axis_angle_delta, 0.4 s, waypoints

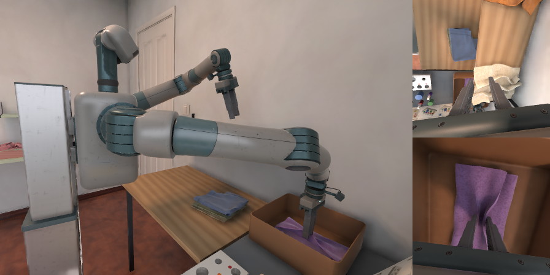R 732 -375 47, 0 0 -100, -99 -14 0, 23. L 581 -39 501, 32 -8 -94, 88 40 26, 39. Base. Camera -26 -769 564, 52 83 -19, 85 -52 4

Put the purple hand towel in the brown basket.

right position: -0.5 -0.1 0.0; rotation: 0.51 0.86 0.05 0.1; gripper: 1.7
left position: 0.0 0.0 0.0
base: 0.0 0.0 0.0
